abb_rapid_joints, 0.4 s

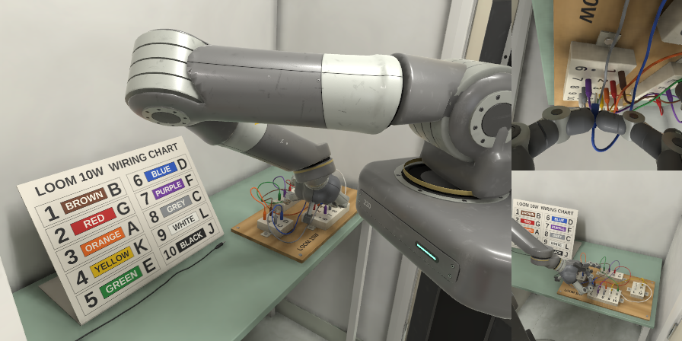R joints 11 81 -53 141 -4 -32 35, 24 -442 96, -43 -60 -68, 75 -65 10, 1, tips 0 -15 159, 30 94 177, 0 9 160, -30 94 176. Torso joints 850. Base. Camera 464 377 562, -27 -88 -38, -96 29 1
MoveAbsJ [11.0,81.3,-53.3,140.9,-4.5,-31.7,35.1], vmax, fine, tool0;
g_MoveTo 1.0;
Set_thumb [0.0,-14.9,159.0];
Set_index [30.3,94.3,176.6];
Set_middle [0.0,9.4,159.7];
Set_ring [-30.3,94.3,176.4];
Set_torso [849.6];
Set_base [0.0,0.0,0.0];

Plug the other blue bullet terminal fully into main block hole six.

MoveAbsJ [11.0,81.2,-53.3,140.9,-4.7,-31.6,35.1], vmax, fine, tool0;
g_MoveTo 0.4;
Set_thumb [0.0,-8.9,155.0];
Set_index [30.3,93.6,176.5];
Set_middle [0.0,2.3,156.7];
Set_ring [-30.3,93.6,176.2];
Set_base [0.1,0.0,0.0];
